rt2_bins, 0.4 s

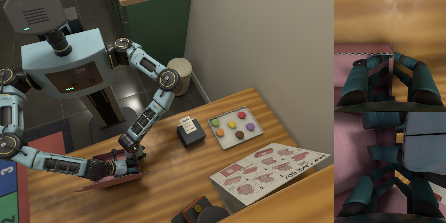R 516 109 855, 9 66 -75, 9 74 66, 0, tips 18 1 129, 19 14 133, -19 13 133, -19 2 127. L 446 131 817, 1 2 -100, 11 99 2, 3, tips 19 10 128, 19 -9 128, -19 -9 128, -19 10 128. Base. Camera 731 173 1795, -43 18 -89, 37 93 2

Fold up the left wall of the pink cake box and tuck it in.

0 128 128 128 128 128 128 254 128 128 128 128 128 128 128 128 128 128 128 128 128 128 128 128 128 128 255 128 128 128 128 126 128 128 126 128 128 129 129 128 128 128
